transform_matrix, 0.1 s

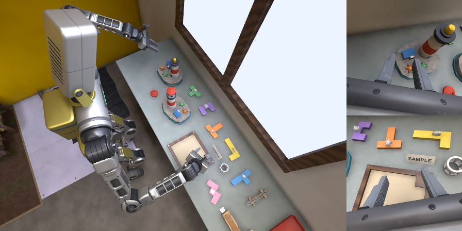R 485 -327 116, 61 36 -71, 50 -86 0, 63. L 449 381 197, 69 -20 -70, -28 -96 0, 33. Base. Camera 253 -471 1175, 13 36 -92, 94 -34 0
right matrix: 0.612 0.505 0.609 0.485 0.354 -0.863 0.360 -0.327 0.708 -0.004 -0.707 0.116; gripper: 0.063
left matrix: 0.671 -0.280 0.686 0.449 -0.195 -0.960 -0.201 0.381 0.715 0.001 -0.699 0.197; gripper: 0.033
base: 0.000 0.000 0.000

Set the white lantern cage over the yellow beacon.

right matrix: 0.659 0.403 0.636 0.510 0.291 -0.915 0.279 -0.370 0.694 0.001 -0.720 0.097
left matrix: 0.648 -0.289 0.704 0.435 -0.196 -0.957 -0.212 0.410 0.736 -0.001 -0.677 0.190
